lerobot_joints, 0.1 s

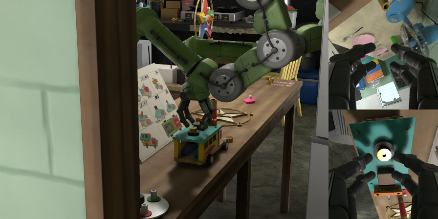R joints -45 -23 85 33 37 -123 77, 375 63 142, 2 -12 -99, 98 18 0, 34, tips 18 -25 146, 18 25 146, -18 23 146, -18 -23 146. L joints 16 -22 61 89 149 100 27, 574 340 322, 68 20 -71, 13 92 38, 25, tips 18 20 147, 18 -21 147, -18 -20 146, -18 20 147. Torso joints 817. Base. Camera -640 1465 677, 61 -74 -27, -77 -63 -1
{"right_j1.pos": -45.2, "right_j2.pos": -22.7, "right_j3.pos": 84.9, "right_j4.pos": 32.8, "right_j5.pos": 36.7, "right_j6.pos": -122.5, "right_j7.pos": 76.6, "right_grip.pos": 27, "right_thumb_x.pos": 18.1, "right_thumb_y.pos": -24.8, "right_thumb_z.pos": 146.3, "right_index_x.pos": 18.4, "right_index_y.pos": 24.9, "right_index_z.pos": 146.3, "right_middle_x.pos": -18.4, "right_middle_y.pos": 22.8, "right_middle_z.pos": 146.1, "right_ring_x.pos": -18.4, "right_ring_y.pos": -22.6, "right_ring_z.pos": 146.1, "left_j1.pos": 16.0, "left_j2.pos": -21.9, "left_j3.pos": 61.4, "left_j4.pos": 88.7, "left_j5.pos": 149.2, "left_j6.pos": 99.9, "left_j7.pos": 26.8, "left_grip.pos": 20, "left_thumb_x.pos": 18.4, "left_thumb_y.pos": 20.3, "left_thumb_z.pos": 146.9, "left_index_x.pos": 18.4, "left_index_y.pos": -20.7, "left_index_z.pos": 146.7, "left_middle_x.pos": -18.4, "left_middle_y.pos": -20.5, "left_middle_z.pos": 146.2, "left_ring_x.pos": -18.4, "left_ring_y.pos": 20.4, "left_ring_z.pos": 146.6, "t1.pos": 817.3, "forward.pos": 0.0, "left.pos": 0.0, "turn_left.pos": 0.0}

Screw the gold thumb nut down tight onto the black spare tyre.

{"right_j1.pos": -45.5, "right_j2.pos": -23.2, "right_j3.pos": 81.7, "right_j4.pos": 38.5, "right_j5.pos": 34.9, "right_j6.pos": -121.4, "right_j7.pos": 50.5, "right_grip.pos": 26, "right_thumb_x.pos": 18.1, "right_thumb_y.pos": -24.6, "right_thumb_z.pos": 146.3, "right_index_x.pos": 18.4, "right_index_y.pos": 24.6, "right_index_z.pos": 146.3, "right_middle_x.pos": -18.4, "right_middle_y.pos": 24.8, "right_middle_z.pos": 146.1, "right_ring_x.pos": -18.4, "right_ring_y.pos": -24.2, "right_ring_z.pos": 146.4, "left_j1.pos": 16.0, "left_j2.pos": -21.9, "left_j3.pos": 61.4, "left_j4.pos": 88.7, "left_j5.pos": 149.1, "left_j6.pos": 99.9, "left_j7.pos": 26.8, "left_grip.pos": 20, "left_thumb_x.pos": 18.4, "left_thumb_y.pos": 20.6, "left_thumb_z.pos": 146.5, "left_index_x.pos": 18.4, "left_index_y.pos": -21.4, "left_index_z.pos": 146.8, "left_middle_x.pos": -18.4, "left_middle_y.pos": -19.7, "left_middle_z.pos": 146.2, "left_ring_x.pos": -18.4, "left_ring_y.pos": 20.4, "left_ring_z.pos": 146.9, "t1.pos": 817.3, "forward.pos": -0.1, "left.pos": -0.1, "turn_left.pos": 0.0}
